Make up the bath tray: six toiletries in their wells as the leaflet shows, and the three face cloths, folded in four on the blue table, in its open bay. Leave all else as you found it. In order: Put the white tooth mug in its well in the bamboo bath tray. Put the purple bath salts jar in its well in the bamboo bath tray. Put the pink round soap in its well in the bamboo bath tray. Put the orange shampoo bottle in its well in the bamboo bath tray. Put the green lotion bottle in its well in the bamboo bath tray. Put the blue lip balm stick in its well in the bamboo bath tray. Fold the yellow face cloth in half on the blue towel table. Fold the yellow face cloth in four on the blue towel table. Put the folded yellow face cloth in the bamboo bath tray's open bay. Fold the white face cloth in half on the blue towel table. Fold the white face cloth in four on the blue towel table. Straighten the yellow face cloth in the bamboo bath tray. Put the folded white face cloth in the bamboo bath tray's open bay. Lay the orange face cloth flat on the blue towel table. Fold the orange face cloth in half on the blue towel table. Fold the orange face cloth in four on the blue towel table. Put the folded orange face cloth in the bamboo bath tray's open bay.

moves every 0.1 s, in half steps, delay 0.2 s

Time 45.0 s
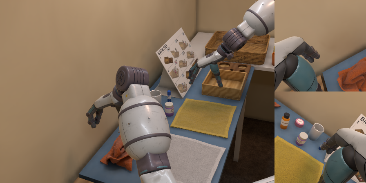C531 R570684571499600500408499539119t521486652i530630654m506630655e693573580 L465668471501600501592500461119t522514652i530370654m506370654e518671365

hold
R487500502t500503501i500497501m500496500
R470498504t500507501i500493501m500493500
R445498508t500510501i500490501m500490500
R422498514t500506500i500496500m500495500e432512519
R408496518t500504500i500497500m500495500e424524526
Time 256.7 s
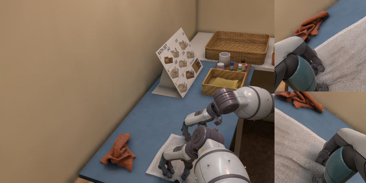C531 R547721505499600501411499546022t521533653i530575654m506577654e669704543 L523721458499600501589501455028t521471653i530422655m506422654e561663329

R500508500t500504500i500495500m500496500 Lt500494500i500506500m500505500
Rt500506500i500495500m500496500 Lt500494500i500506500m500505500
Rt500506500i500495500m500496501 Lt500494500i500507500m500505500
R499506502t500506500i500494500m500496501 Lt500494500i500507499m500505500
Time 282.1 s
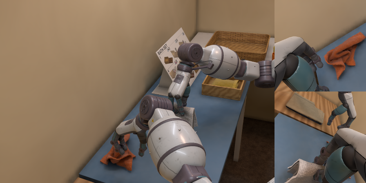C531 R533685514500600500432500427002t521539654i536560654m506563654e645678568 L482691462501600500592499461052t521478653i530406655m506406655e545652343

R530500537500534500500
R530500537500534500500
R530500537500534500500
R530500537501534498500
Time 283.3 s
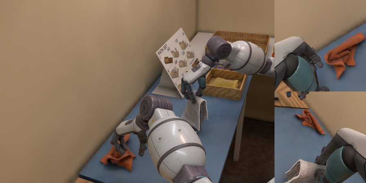C531 R551685537500600499401500489003t517540653i529562655m506564655e674680575 L482691462501600500592499461052t521478653i530406655m506406655e545652343

R530500537501534498500
R530502537501534498500i498483493
R530498537503534499500i493486494
R530500537503534499500
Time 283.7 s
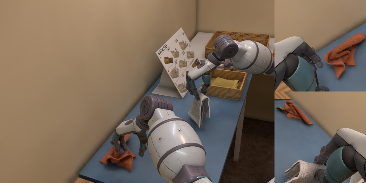C531 R556685544500600499400500510002t518540654i536559654m506564655e680681574 L482691462501600500592499461052t521478653i530406655m506406655e545652343

R529500534501532498500t507528491i496485493
R525500530500528500500t508528491
R517498523500520500500
R509500512503512499500m501489495
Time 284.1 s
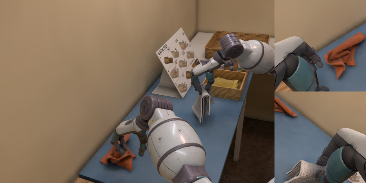C531 R562685551500600499405500532003t515540653i527561654m506565655e686681574 L482691462501600500592499461052t521478653i530406655m506406655e545652343

hold
hold
hold
hold
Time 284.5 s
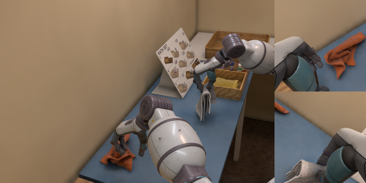C531 R564684553500600500408499539003t515540653i527562654m506565656e687681574 L482691462501600500592499461052t521478653i530406655m506406655e545652343

hold
hold
hold
hold
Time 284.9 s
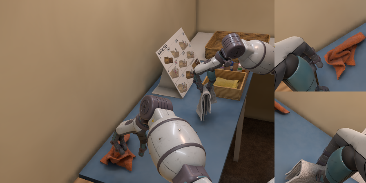C531 R564684553500600500408500539003t515540653i527562654m505565656e687681574 L482691462501600500592499461052t521478653i530406655m506406655e545652343

hold
hold
hold
hold
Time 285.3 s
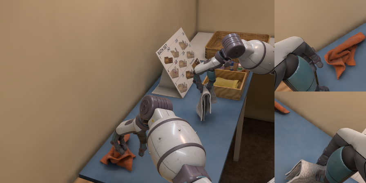C531 R564684553500600500408500539003t515540653i527562654m505565656e687681574 L482691462501600500592499461052t521478653i530406655m506406655e545652343

hold
hold
hold
hold
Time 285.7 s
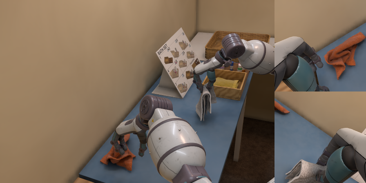C531 R564684553500600500408500539003t515540653i527562654m505565656e687681574 L482691462501600500592499461052t521478653i530406655m506406655e545652343

hold
hold
hold
R497504501497500494500
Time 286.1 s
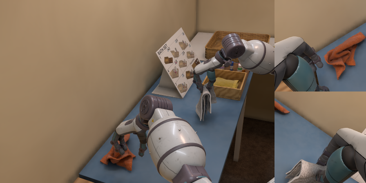C531 R564684553500600500408500539003t515540653i527562654m505565656e687681574 L482691462501600500592499461052t521478653i530406655m506406655e545652343

R494510503493500487500
R488516505489498478500
R485520506488498473500
R479522509485500469500
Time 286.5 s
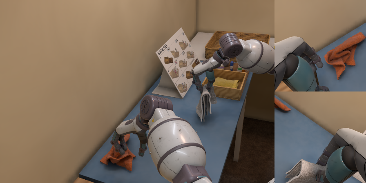C531 R563686554508600497408509539003t515540653i527561654m506565656e683681574 L482691462501600500592499461052t521478653i530406655m506406655e545652343

R472524510487500470500
R465522513490500476500
R464520515494500485500
R463520516497500494500
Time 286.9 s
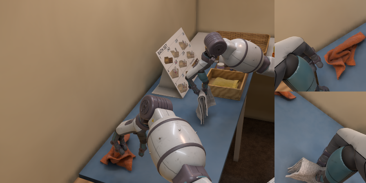C531 R559691555527595488412530537003t515539653i527561654m506565656e669680574 L482691462501600500592499461052t521478653i530406655m506406655e545652343

R464520515497500496500
R464518515499500497500
R463520516500500496500
R462520515499500497500
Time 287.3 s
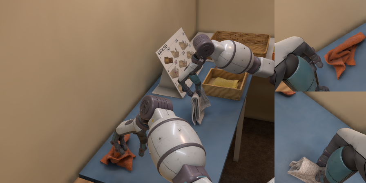C531 R552695558532594486413535536003t515539653i527561654m506565656e662680573 L482691462501600500592499461052t521478653i530406655m506406655e545652343

R463520514497500496500
R464522515
R466524516
R470528513
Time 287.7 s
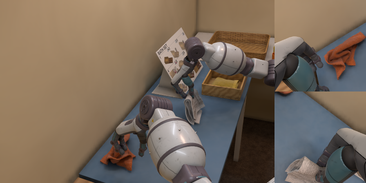C531 R545698561534593485414538535003t515539653i527561654m506565656e657679572 L482691462501600500592499461052t521478653i530406655m506406655e545652343

R470526513503500504500
R470528513
R471528511502500505500
R471530511
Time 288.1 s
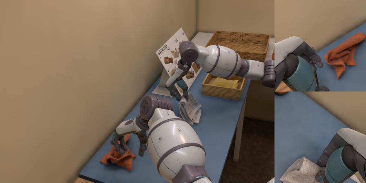C531 R539703564534593486414537535003t515539653i527561654m506565656e652679570 L482691462501600500592499461052t521478653i530406655m506406655e545652343

R473530512503500504500
R473530512503502504500
R473530512
R471528511502500505500
